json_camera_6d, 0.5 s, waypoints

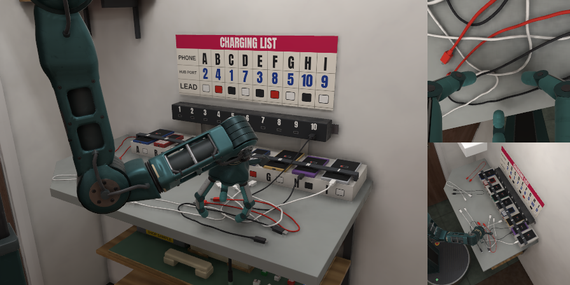R 21 157 933, -13 87 47, -6 47 -88, 74, tips 0 -45 152, 39 23 152, -40 23 152. Base. Camera 491, -3 -94 -33
{"arm": {"position": [0.021, 0.157, 0.933], "rotation": [0.990, 0.141, 0.002, -0.065, 0.466, -0.882], "gripper": 0.074, "thumb": [0.000, -0.045, 0.152], "index": [0.039, 0.023, 0.152], "middle": [-0.040, 0.023, 0.152]}, "base": [0.000, 0.000, 0.000]}

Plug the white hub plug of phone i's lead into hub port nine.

{"arm": {"position": [0.027, 0.140, 0.949], "rotation": [0.988, 0.153, -0.022, -0.110, 0.598, -0.793], "gripper": 0.074, "thumb": [0.000, -0.045, 0.152], "index": [0.039, 0.022, 0.152], "middle": [-0.040, 0.023, 0.152]}, "base": [0.000, 0.000, 0.000]}
